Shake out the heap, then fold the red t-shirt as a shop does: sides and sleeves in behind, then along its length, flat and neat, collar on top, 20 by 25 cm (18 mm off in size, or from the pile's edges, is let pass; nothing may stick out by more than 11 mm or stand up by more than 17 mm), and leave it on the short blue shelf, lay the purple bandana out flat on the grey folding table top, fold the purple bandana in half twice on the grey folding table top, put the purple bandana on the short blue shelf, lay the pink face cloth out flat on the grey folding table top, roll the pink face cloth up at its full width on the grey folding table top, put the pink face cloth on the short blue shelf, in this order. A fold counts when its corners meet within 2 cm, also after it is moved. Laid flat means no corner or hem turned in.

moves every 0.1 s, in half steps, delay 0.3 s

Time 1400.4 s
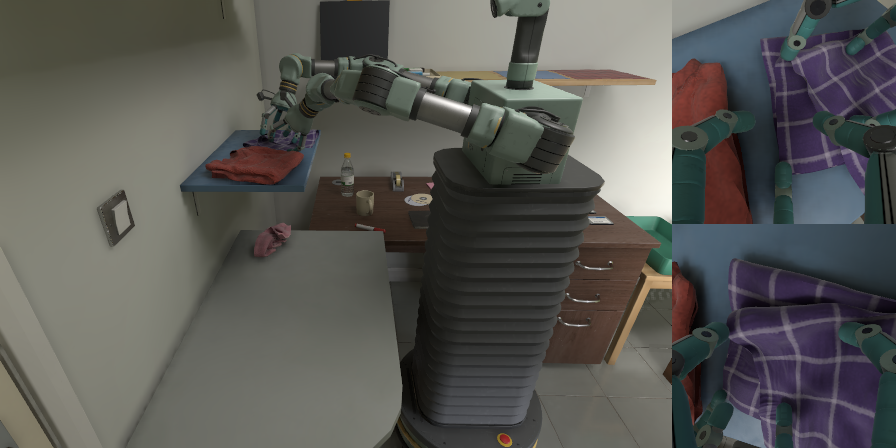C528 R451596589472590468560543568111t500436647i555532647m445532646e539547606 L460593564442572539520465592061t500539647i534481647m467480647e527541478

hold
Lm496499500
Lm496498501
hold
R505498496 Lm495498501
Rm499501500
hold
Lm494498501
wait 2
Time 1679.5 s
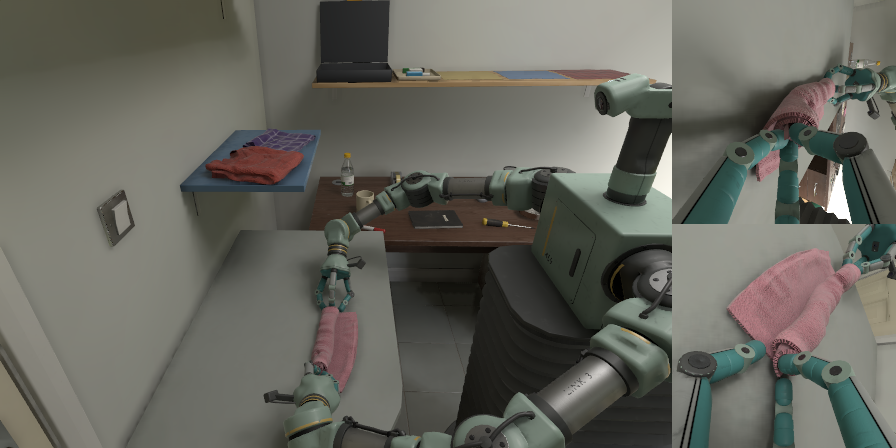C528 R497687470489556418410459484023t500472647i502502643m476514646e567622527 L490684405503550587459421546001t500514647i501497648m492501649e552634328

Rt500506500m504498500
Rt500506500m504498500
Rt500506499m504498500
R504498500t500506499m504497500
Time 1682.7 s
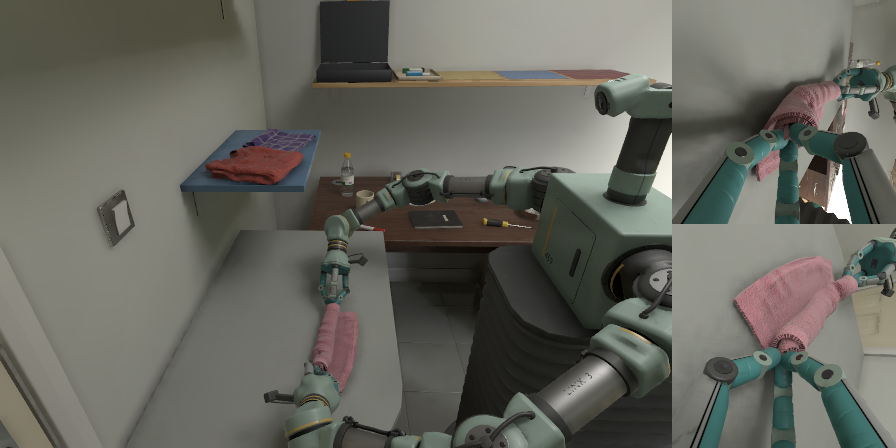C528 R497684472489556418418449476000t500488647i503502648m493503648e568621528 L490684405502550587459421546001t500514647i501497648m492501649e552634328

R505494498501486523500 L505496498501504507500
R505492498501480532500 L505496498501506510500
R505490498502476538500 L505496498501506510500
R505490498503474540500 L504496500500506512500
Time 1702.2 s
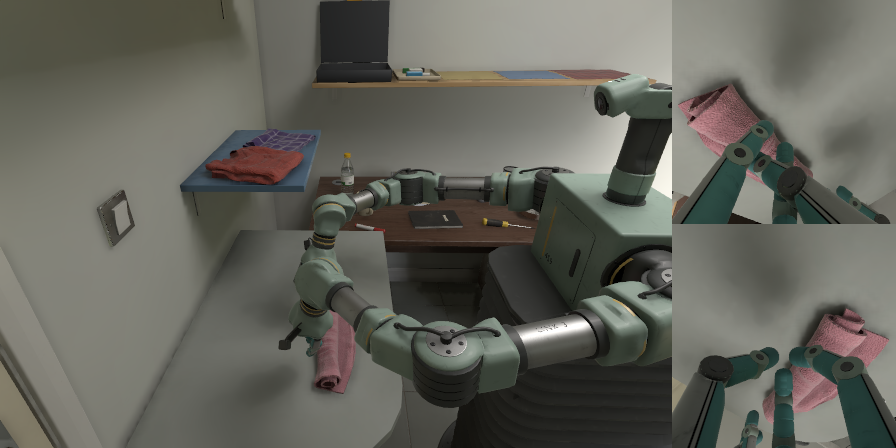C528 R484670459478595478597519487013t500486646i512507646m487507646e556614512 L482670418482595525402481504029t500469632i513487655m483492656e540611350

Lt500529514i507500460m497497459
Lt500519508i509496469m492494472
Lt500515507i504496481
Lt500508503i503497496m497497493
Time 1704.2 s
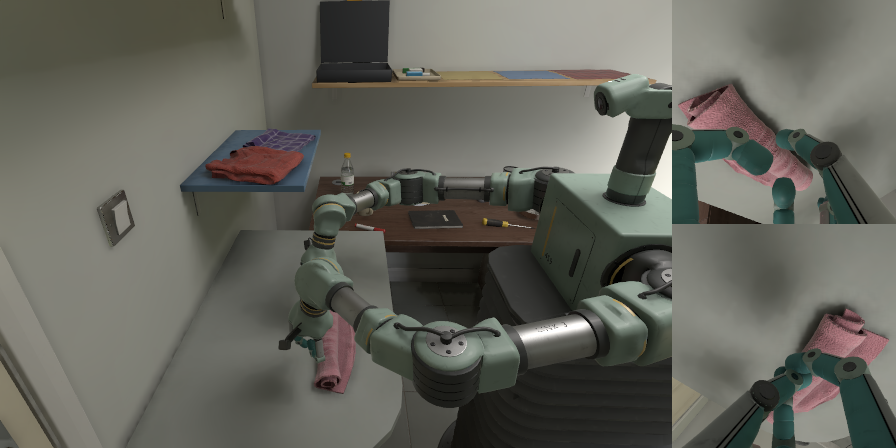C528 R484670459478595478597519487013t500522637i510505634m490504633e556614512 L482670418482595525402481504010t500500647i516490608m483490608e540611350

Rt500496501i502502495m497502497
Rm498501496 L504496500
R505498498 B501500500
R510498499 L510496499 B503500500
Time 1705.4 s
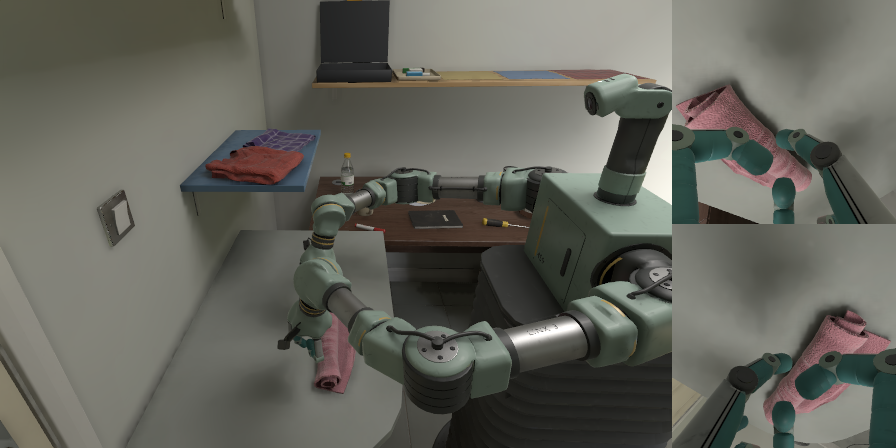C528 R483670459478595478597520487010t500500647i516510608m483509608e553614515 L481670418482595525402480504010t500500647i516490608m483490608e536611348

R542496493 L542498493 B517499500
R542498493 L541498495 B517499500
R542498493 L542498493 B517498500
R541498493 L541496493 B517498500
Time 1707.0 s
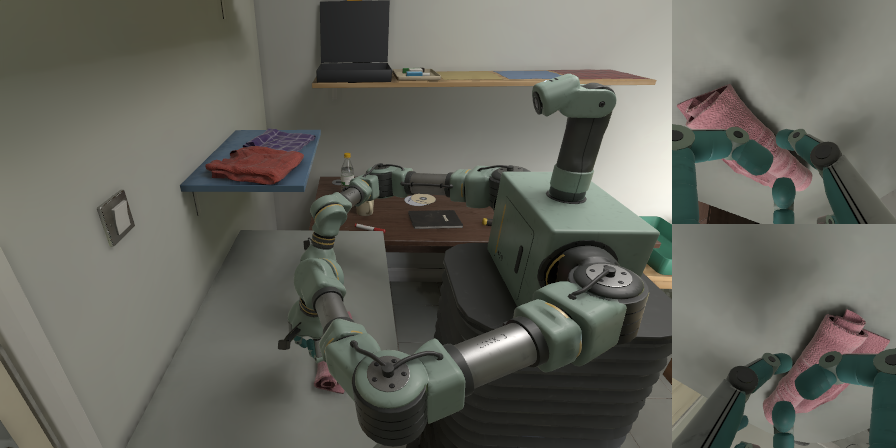C528 R484670459478595478597519487010t500500647i516510608m483509608e539616529 L482670418482595525402481504010t500500647i516490608m483490608e519612338

hold
hold
R498502499503500495500 L500502500497500494500
R496506500505498487500 L497506501493502487500
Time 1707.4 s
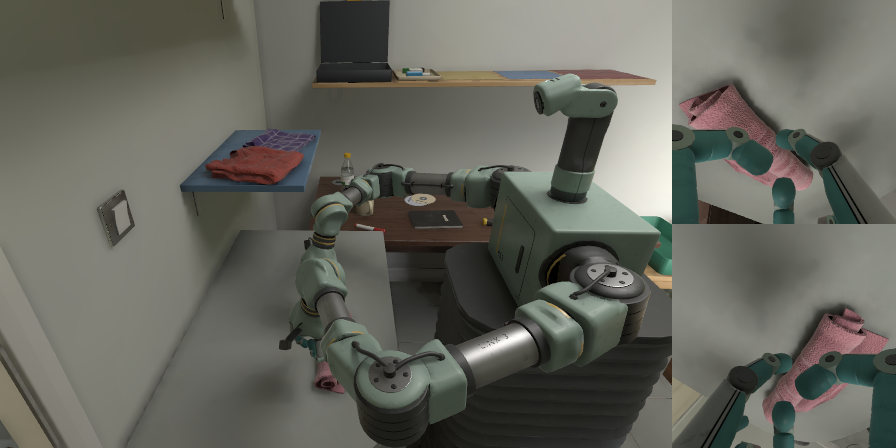C528 R484670459478595478597520487010t500500647i516510608m483509608e538616529 L482670418482595525402481504010t500500647i516490608m483490608e519612338

R491514500509496475500 L492514502487504477500
R489520499511494467500 L488520505484504471500
R488524498511494463500 L488524505482504465500
R488524498512496461500 L490524506482504463500
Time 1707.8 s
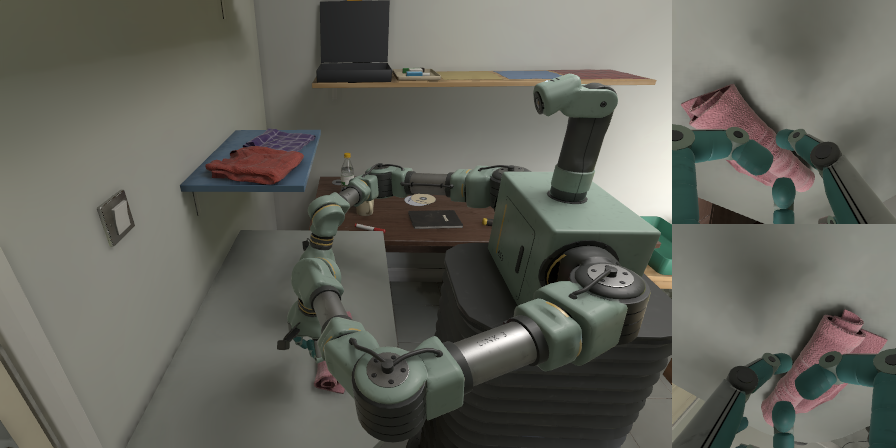C528 R483670459482596479598516488010t500500647i516510608m483509608e538615528 L482671418486596523401485505010t500500647i516490608m483490608e518612339

R490526497512496461500 L494524503482504463500
R495524497514496462500 L495526504482506465500
R497528496511494467500 L496528503485504469500
R501532498510496474500 L499534502488504475500
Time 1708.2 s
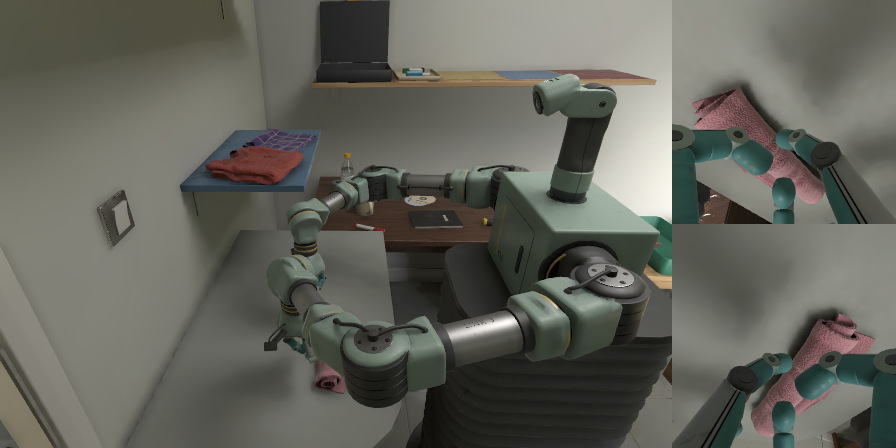C528 R482675459501599484600497491010t500500647i516510608m483509608e531613518 L480675419504599514400503508010t500500647i516490608m483490608e515610350

R505540498507498483500 L504540500492502485500
R510546499 L512546500
R514542499 L514540499
R514532499 L514532499
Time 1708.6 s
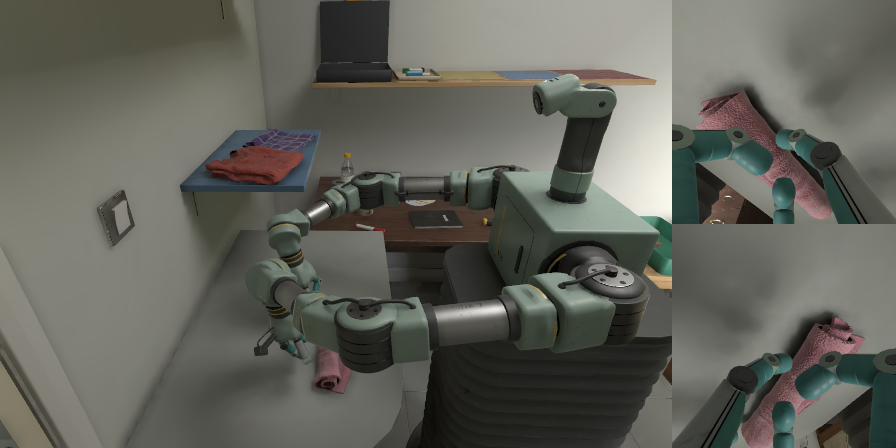C528 R481680459523597492597476493010t500500647i516510608m483509608e526612504 L479681419525597504403524510010t500500647i516490608m483490608e513610364

R516520500 L517520498
R519512499 L520512497
R523506499 L523504496
R524500497 L524500497
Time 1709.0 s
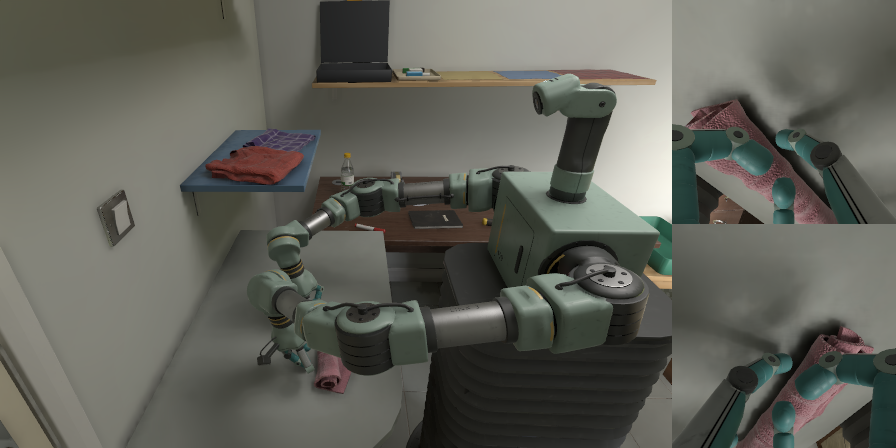C528 R483687459526596493596474493010t500500647i516510608m483509608e526616501 L481688419527596503404526510010t500500647i516490608m483490608e514615367

R522496498 L523498496
R519494499 L520494497
R517490498 L517492498
R516488500 L516488500
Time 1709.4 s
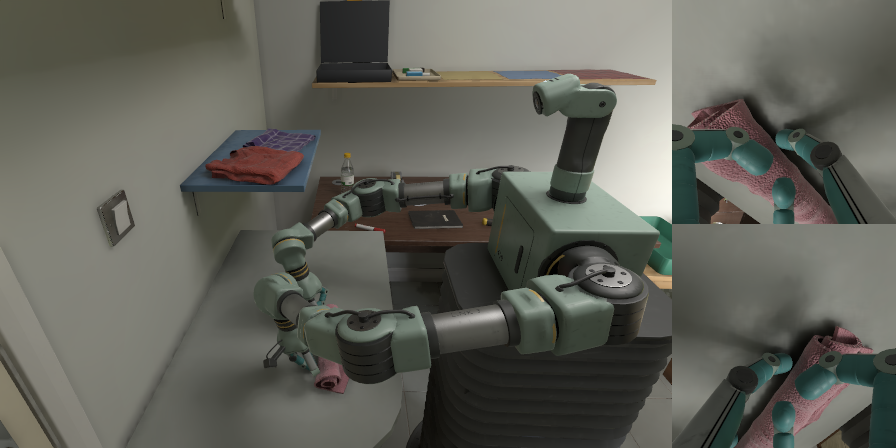C528 R486689459525596493596474493010t500500647i516510608m483509608e527617504 L485689419526596503404526510010t500500647i516490608m483490608e514616364

R514484499 L514484499
R514482499 L514480499
R514478499 L514478499
R517478498 L517478498
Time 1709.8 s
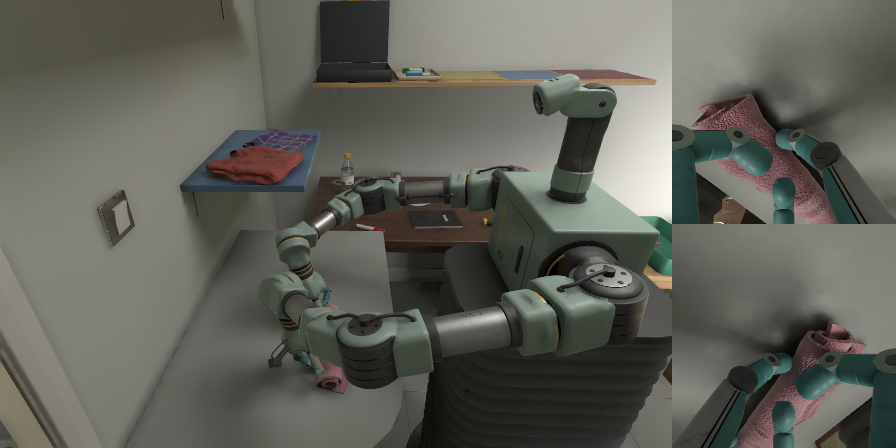C528 R488688458525596493596474493010t500500647i516510608m483509608e527617506 L487688418526596503404526510010t500500647i516490608m483490608e514616362

R517478498 L517478498
R519480499 L517480498
R516480500 L517482498
R514484499 L514484499
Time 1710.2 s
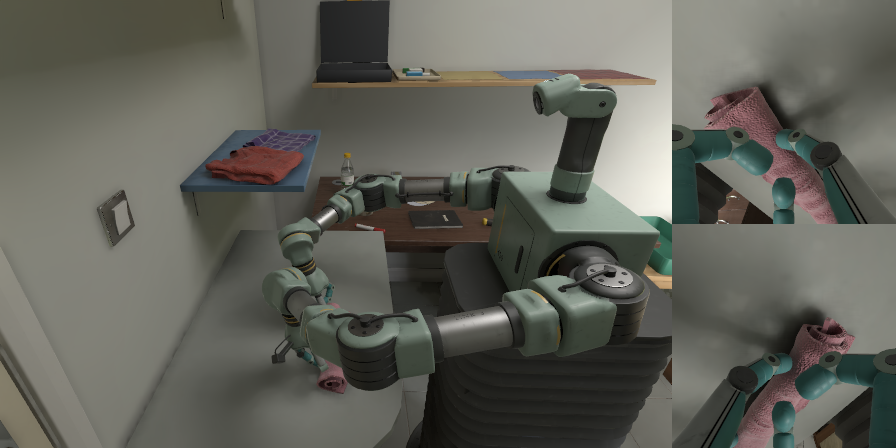C528 R491685458525597493596474493009t500500647i516510608m483509608e528616508 L489685418526596503404526510010t500500647i516490608m483490608e514614360

R510488499 L512488500
hold
hold
hold
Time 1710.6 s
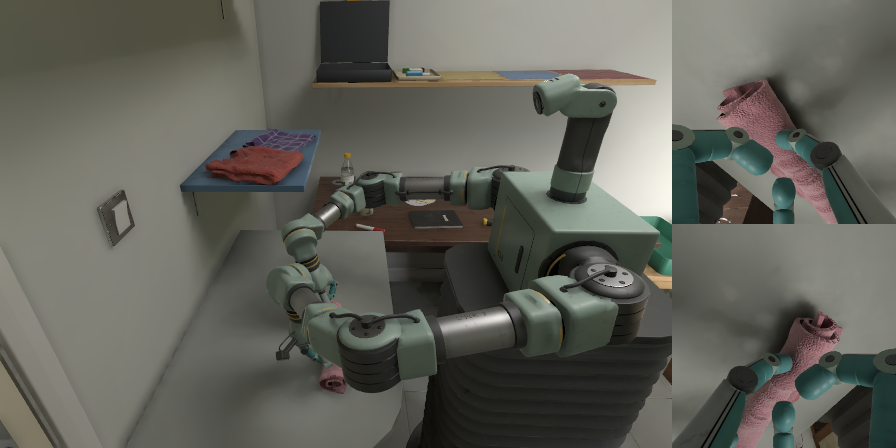C528 R493682458525596493596474493009t500500647i516510608m483509608e528614511 L491682418526596503404526510010t500500647i516490608m483490608e514612358

R505496498 L505496498
R510496499 L510496499497500501500
R514496499 L514494499
R519496499 L517496498
R522496498 L520496497500500500500
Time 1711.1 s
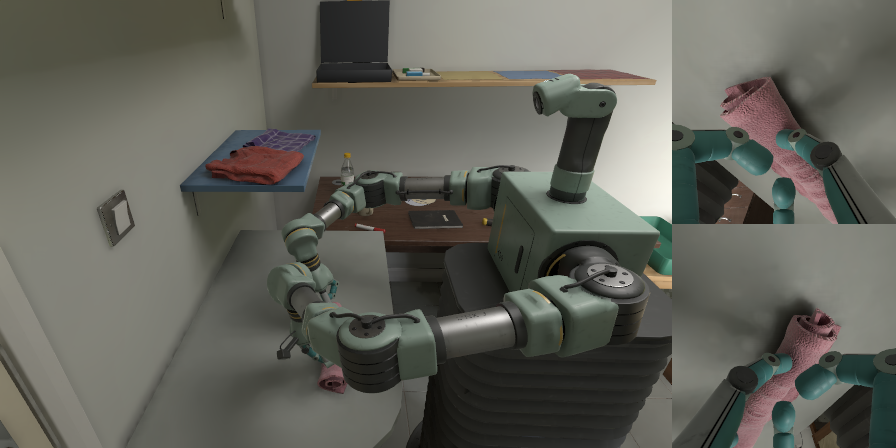C528 R493682458525596493596474493009t500500647i516510608m483509608e529614511 L492682418526596503404526510010t500500647i516490608m483490608e514612357

R522498498 L522498498
R522498498 L523498496
R522500498 L523500496
R524498497 L523500496
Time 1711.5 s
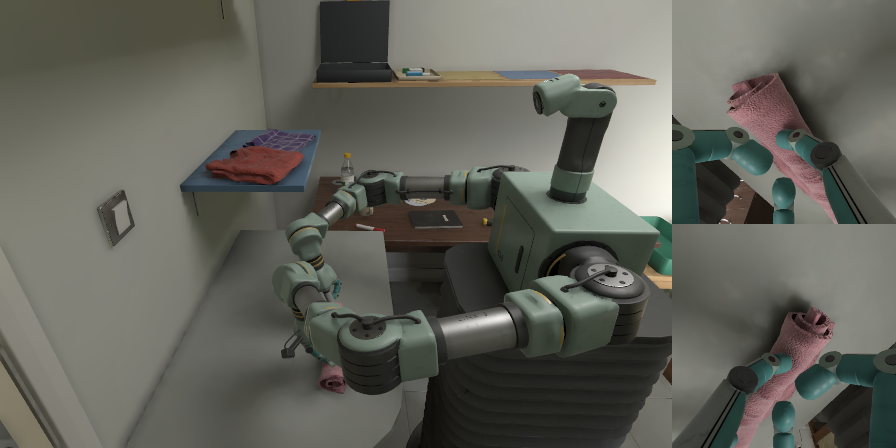C528 R496682458525596493596474493009t500500647i516510608m483509608e529614512 L495682418526597502404526509010t500500647i516490608m483490608e514612356

R524498497 L523500499
R522498498 L522498498
R519500499 L519498499
L513498498
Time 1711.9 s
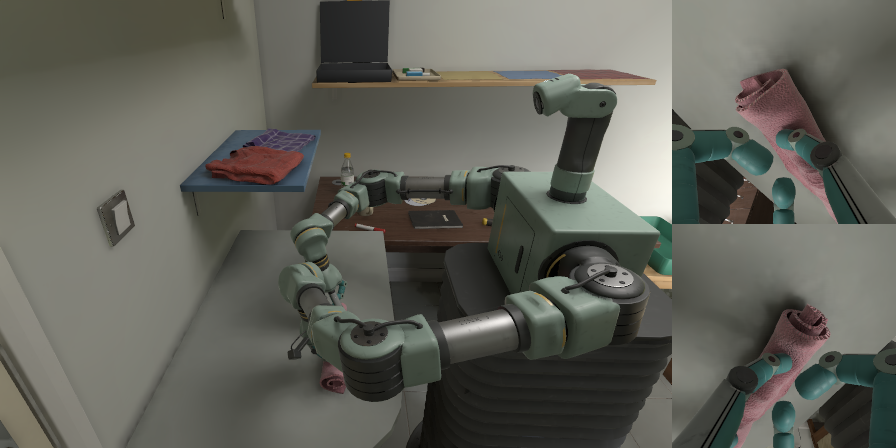C528 R499682457525596493596474493009t500500647i516510608m483509608e530615514 L498682417526597502404526509010t500500647i516490608m483490608e515612354

hold
hold
hold
R507498499500498500500 L507498499
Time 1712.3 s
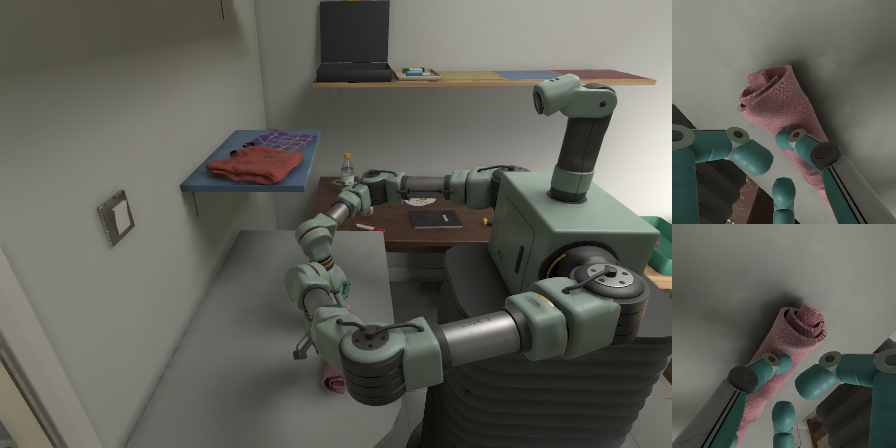C528 R502682457525596493596474493009t500500647i516510608m483509608e531615516 L500682417526597502404526509010t500500647i516490608m483490608e515613353

R513498498 L512500500
R519498499 L518500501
R522498498498500499500 L521500500
R522498498 L523498499
R522498498 L523498496
R523498499 L524498497
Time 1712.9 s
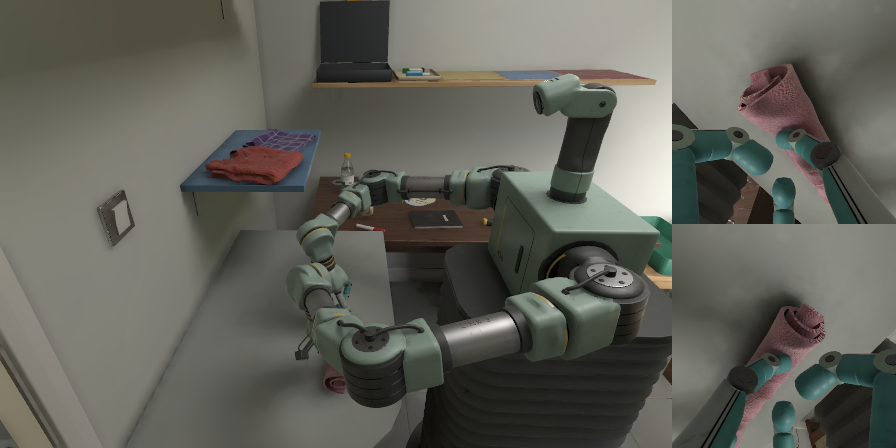C528 R503682457525596493596474494009t500500647i516510608m483509608e531615516 L502682417526596502404526509010t500500647i516490608m483490608e515613352

R523498499 L523500496
R522500498 L522500498
R520500497 L519500499
R517500498 L516498500
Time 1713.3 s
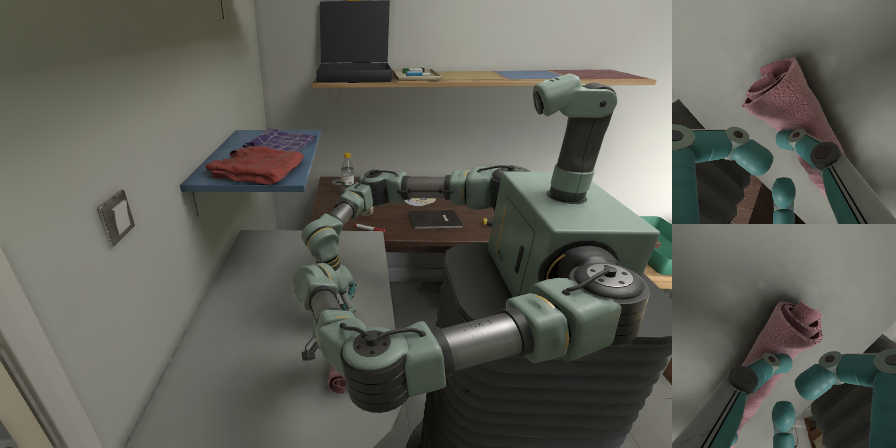C528 R506682457526596492596474494010t500500647i516510608m483509608e532616518 L505682417526597502404526509010t500500647i516490608m483490608e515614351

R514498499 L514498499
hold
R505498498
hold
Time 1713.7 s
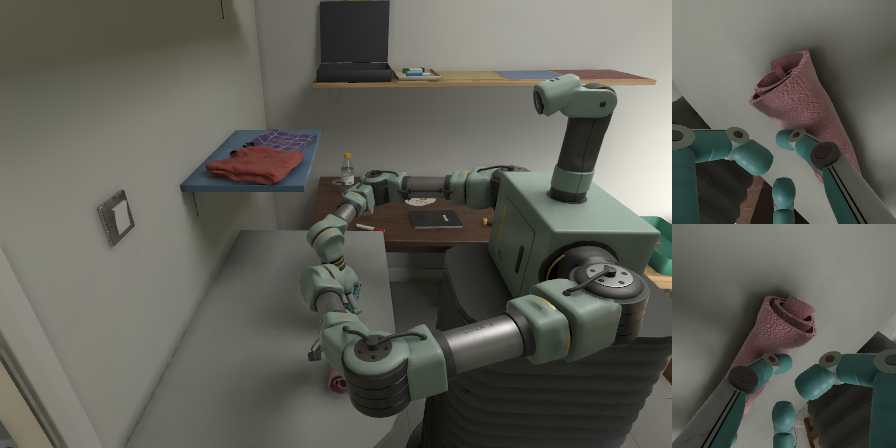C528 R510683457526596492596474494010t500500647i516510608m483509608e533617519 L508683417526597502404526509010t500500647i516490608m483490608e516615350

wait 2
R502488501
R500478500502500501500
R489466499
R479460497
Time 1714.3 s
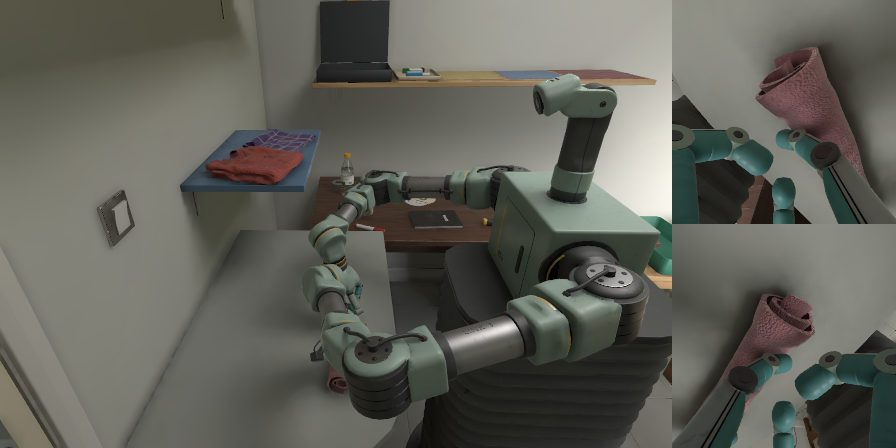C528 R511683456526596492596474494010t500500647i516510608m483509608e533617520 L509683417526596502404526509010t500500647i516490608m483490608e516615349

R465466497
R455476496
R447488496
R446496495
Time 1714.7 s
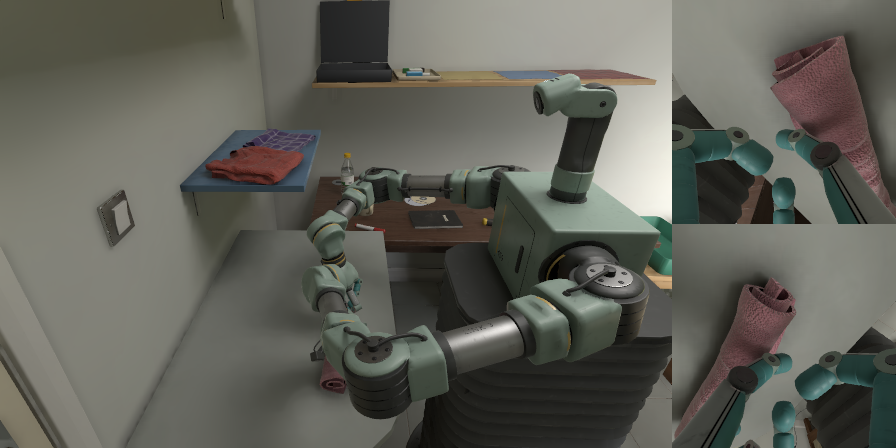C528 R509679456525596493596474494010t500500647i516510608m483509608e532614519 L509683417526596502404526509010t500500647i516490608m483490608e516615349

R447506496
R451512498
R460516499
R470516500
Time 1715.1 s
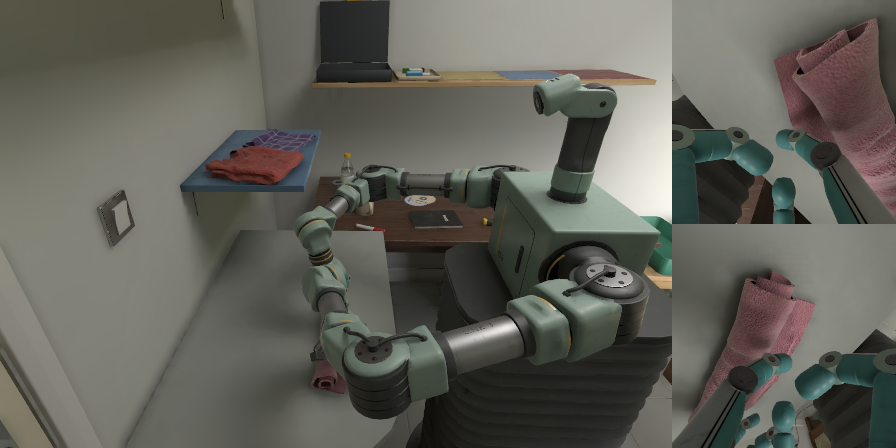C528 R500676456526596493596474494010t500500647i516510608m483509608e530611514 L509683417526596502404526509010t500500647i516490608m483490608e516615349

R485510499501500503500
R493504501
hold
hold
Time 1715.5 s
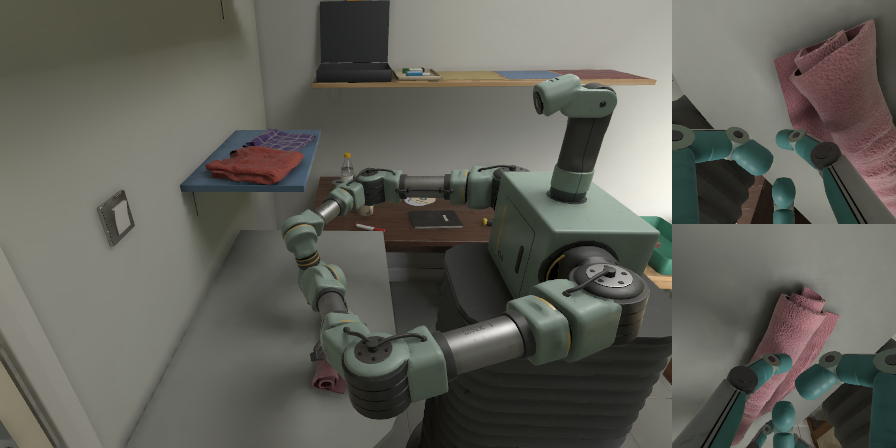C528 R493679456526596493596474494010t500500647i516510608m483509608e528611509 L509683417526596502404526509010t500500647i516490608m483490608e516615349

hold
R500496500 L500488500503500499500
R497496501 L495478502
R490494501498502499500 L485464503
R486494504 L473458504
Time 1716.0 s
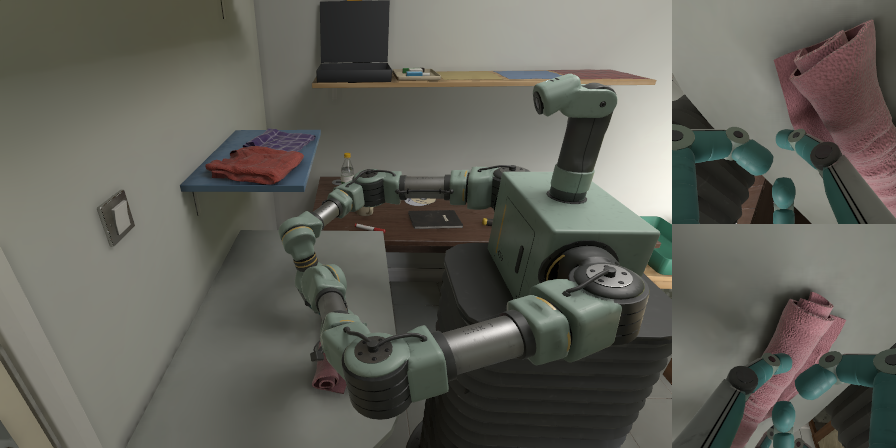C528 R492679456525597493596475493010t500500647i516510608m483509608e527612508 L509683417526596502404526509010t500500647i516490608m483490608e516615349

R484494505 L460466506
R484498505 L451478507
R485500503 L443490508
R485502503 L440494506
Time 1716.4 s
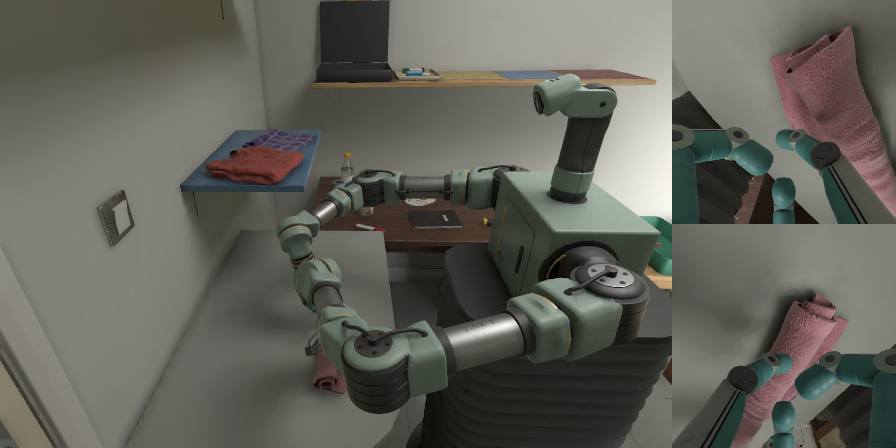C528 R490679456525596492596474493010t500500647i516510608m483509608e527612508 L506678417527596503404526510010t500500647i516490608m483490608e515612349

R487502502 L440496506
R487502502 L440496506
R487506502 L442502507
R485510503 L442508507
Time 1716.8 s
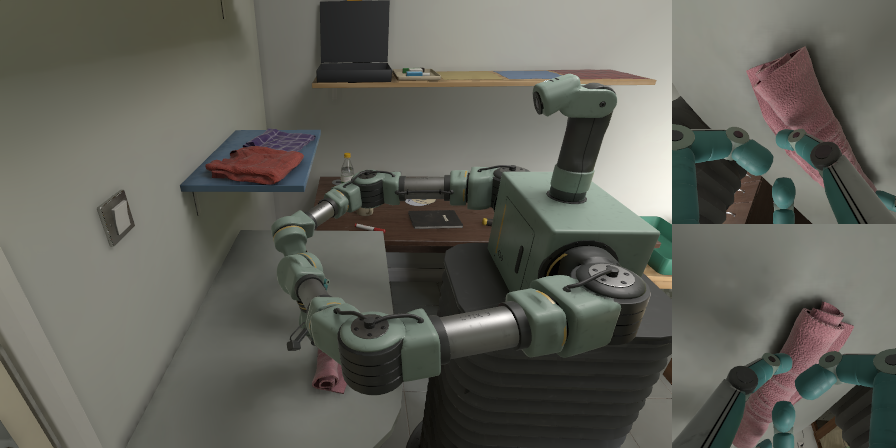C528 R486679457526596492596474493010t500500647i516510608m483509608e526611505 L496676418527596503404527510010t500500647i516490608m483490608e514609354

R485516503 L447520505
R487520502 L454530505
R495526502 L471544503
R502530501 L488550500
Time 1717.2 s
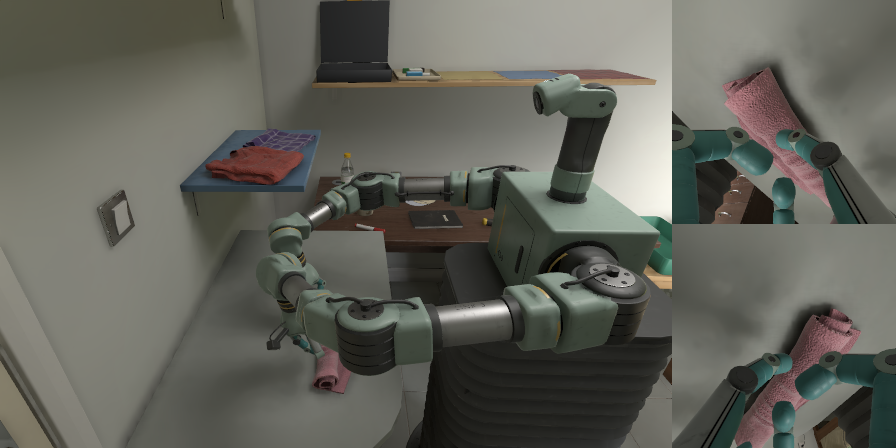C528 R484681457526596492596474493010t500500647i516510608m483509608e526612503 L487676420527596503404527510010t500500647i516490608m483490608e513608361

R507528499 L503546499
R513522498 L513536498
R517512498 L517522498
R522508498 L522514498
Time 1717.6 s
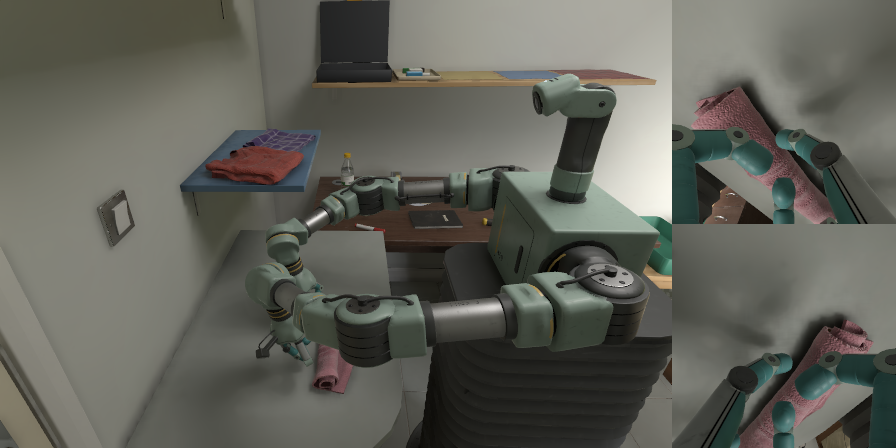C528 R482685458526596492596474493010t500500647i516510608m483509608e525614501 L481683420527596503404527510010t500500647i516490608m483490608e513612368

R523504499 L524506497
R524502497 L523502496
R522498498 L522498498
R519494499 L519494499
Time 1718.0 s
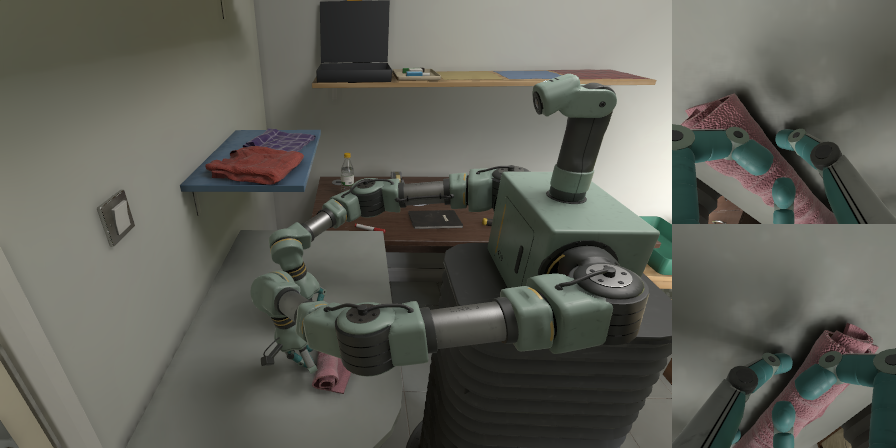C528 R484688457525596492596474493010t500500647i516510608m483509608e526616502 L483689420527596503404526510010t500500647i516490608m483490608e514615367

R516490500 L517490498
R514486499 L515486497
R514484499 L515484497
R514482499 L514482499
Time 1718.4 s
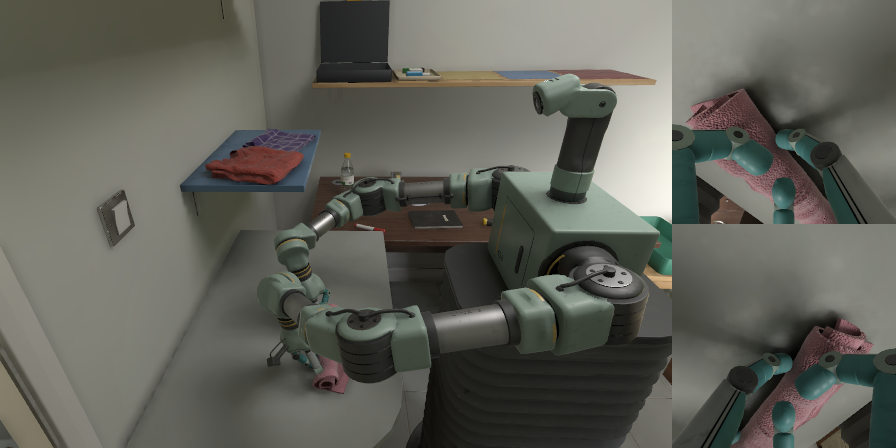C528 R488689457525596492596474493010t500500647i516510608m483509608e527617505 L486689420527596503404526510010t500500647i516490608m483490608e514616364

R516480500e502502505 L514480499
R517480498 L516478500
R519480499 L519480499
R520482497 L520482497
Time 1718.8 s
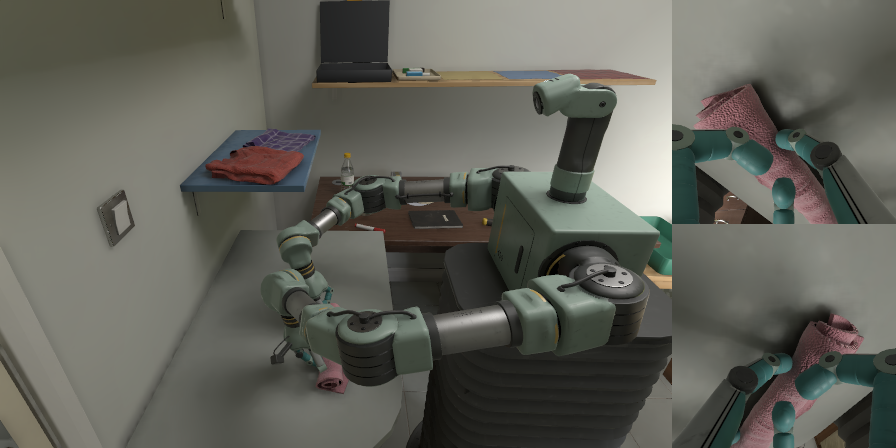C528 R490687457525596492596474493010t500500647i516510608m483509608e527616507 L488687420526596503404526510010t500500647i516490608m483490608e514614362

R519482499 L520484497
R520486497 L520486497
R519490499 L517488498
R517492498 L517492498
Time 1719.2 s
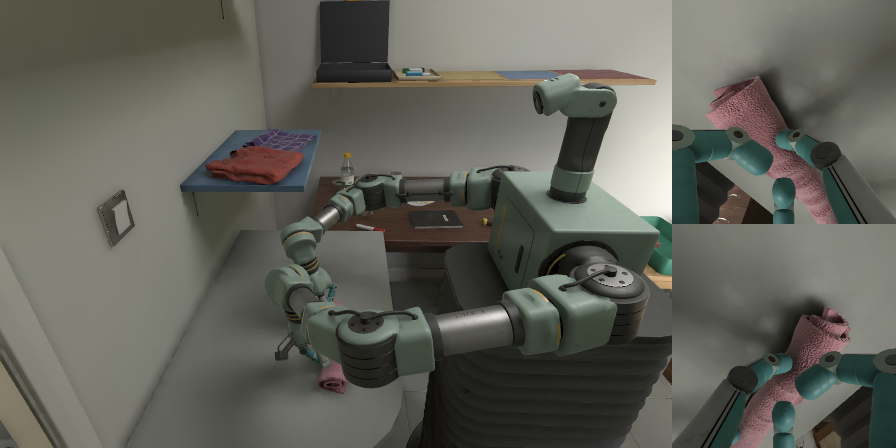C528 R492684457525596492596474493010t500500647i516510608m483509608e528616509 L491684419526596503404526510010t500500647i516490608m483490608e514613360

Le502508496
hold
hold
hold
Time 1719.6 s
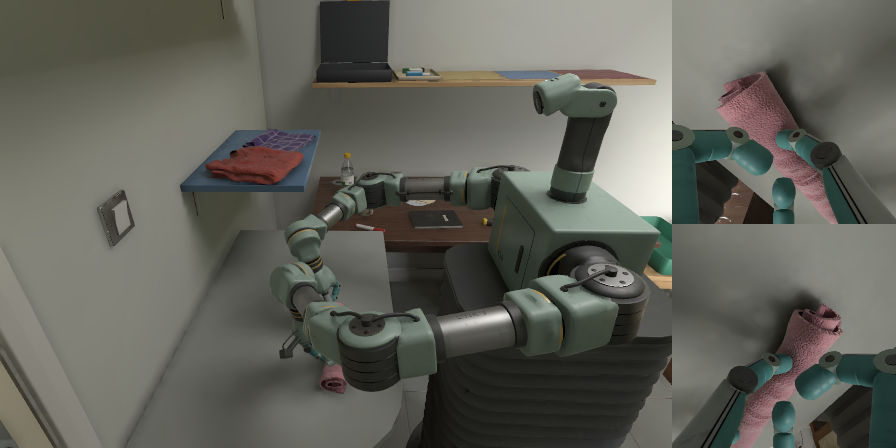C528 R495682457525596492596474493010t500500647i516510608m483509608e529615511 L493682419526596503404526510010t500500647i516490608m483490608e514612358

hold
R496494500
R486492501502498501500
R476494503
R469500503
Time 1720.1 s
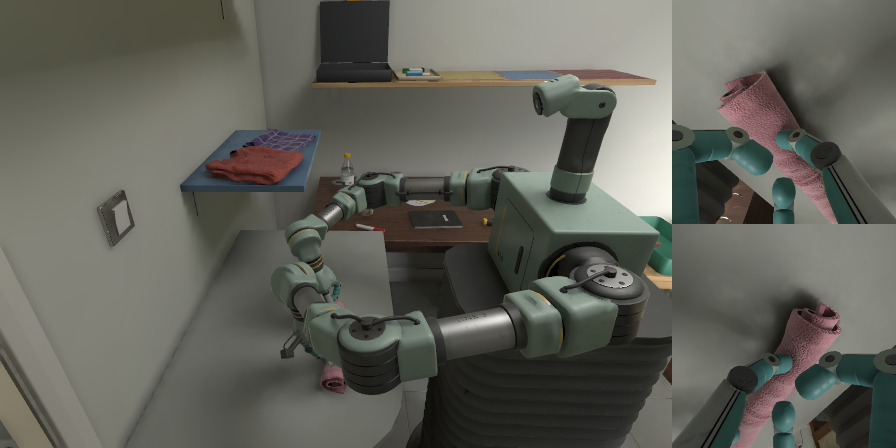C528 R495682456525596492596474493010t500500647i516510608m483509608e529615512 L494682419526596503404526510010t500500647i516490608m483490608e514613357

R467512502500500500500
R470524502
R481532501
R493532501
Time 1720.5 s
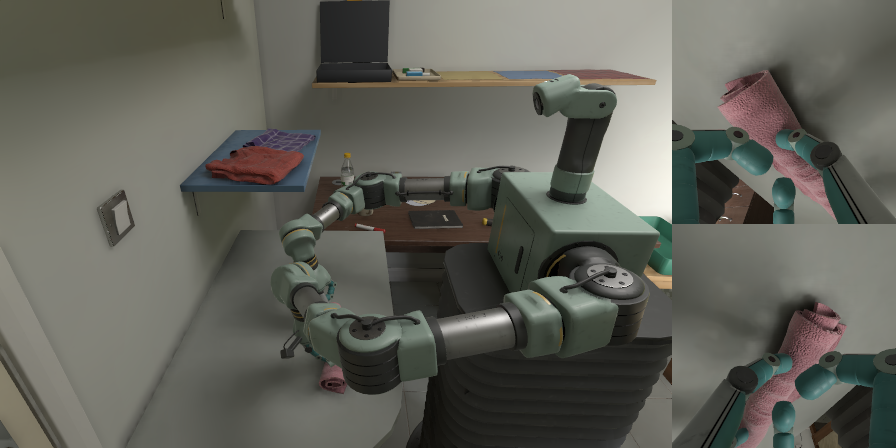C528 R491682457525596493596474493010t500500647i516510608m483509608e528614509 L494682419527596503404526510010t500500647i516490608m483490608e514613357

R503524499
R507514499
R507506499
hold
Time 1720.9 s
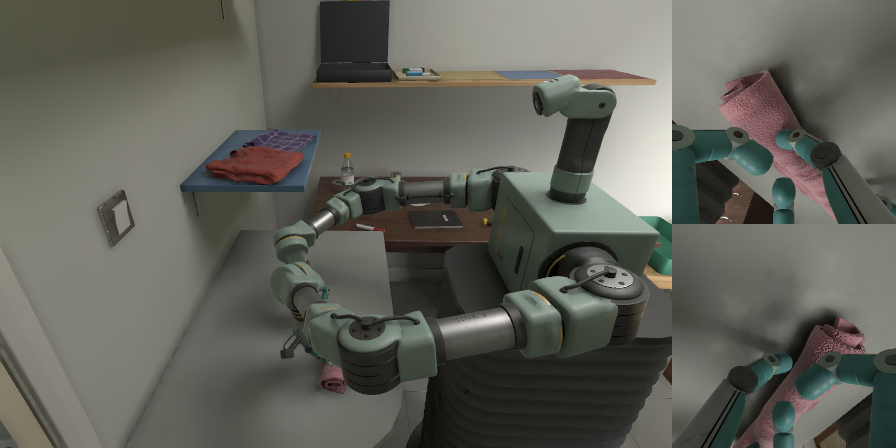C528 R487687457526596493596474493010t500500647i516510608m483509608e527616505 L494682419527596503404526510010t500500647i516490608m483490608e514613357

hold
hold
R507496499 L502498501499500502500
R511498497
R515496497
